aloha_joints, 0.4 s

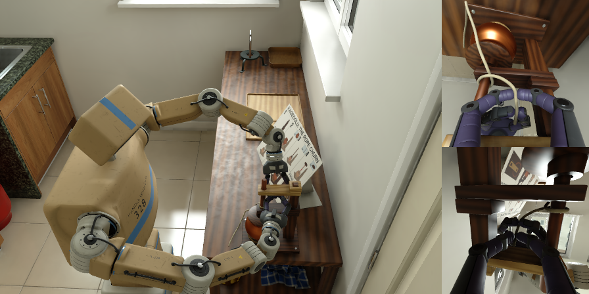R joints 75 9 -97 50 7 35 -12, 566 89 240, 21 97 -9, -98 21 0, 2, tips 0 -9 146, 0 9 147. L joints 107 13 -121 53 -42 44 -18, 566 109 212, 10 -52 -85, 98 20 0, 1, tips 0 9 130, 0 -8 132. Torso joints 474. Base. Camera 435 -825 1273, -6 75 -65, 100 6 -3
[1.869, 0.227, -2.108, 0.927, -0.735, 0.771, -0.313, 0.00, 0.000, 0.009, 0.130, 0.000, -0.008, 0.132, 1.307, 0.150, -1.687, 0.874, 0.114, 0.613, -0.215, 0.02, 0.000, -0.009, 0.146, 0.000, 0.009, 0.147, 0.474, 0.000, 0.000, 0.000]

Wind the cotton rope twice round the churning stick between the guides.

[1.869, 0.227, -2.108, 0.927, -0.735, 0.771, -0.313, 0.00, 0.000, 0.005, 0.128, 0.000, -0.001, 0.128, 1.307, 0.150, -1.687, 0.873, 0.115, 0.613, -0.215, 0.10, 0.000, -0.016, 0.146, 0.000, 0.015, 0.146, 0.474, 0.000, 0.000, 0.000]
